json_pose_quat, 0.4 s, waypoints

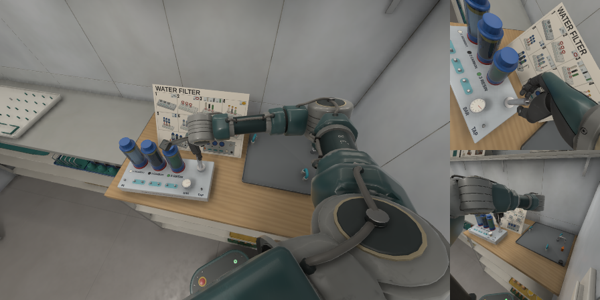R 492 -107 169, -17 -1 -99, 99 -3 -17, 24, tips 14 26 124, 23 65 125, 6 67 125, -10 41 58, -22 41 53. Base. Head -27 56. Camera 117 -36 737, 50 -25 -83, -45 -89 0
{"arm": {"position": [0.492, -0.107, 0.169], "rotation": [0.057, -0.713, -0.696, 0.063], "gripper": 0.024, "thumb": [0.014, 0.026, 0.124], "index": [0.023, 0.065, 0.125], "middle": [0.006, 0.067, 0.125], "ring": [-0.010, 0.041, 0.058], "little": [-0.022, 0.041, 0.053]}, "base": [0.000, 0.000, 0.000], "head": [-0.469, 0.973]}

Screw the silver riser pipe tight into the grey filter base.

{"arm": {"position": [0.490, -0.106, 0.169], "rotation": [0.027, -0.349, -0.933, 0.085], "gripper": 0.028, "thumb": [0.015, 0.025, 0.124], "index": [0.023, 0.068, 0.125], "ring": [-0.010, 0.040, 0.064], "little": [-0.022, 0.040, 0.058]}, "head": [-0.468, 0.972]}
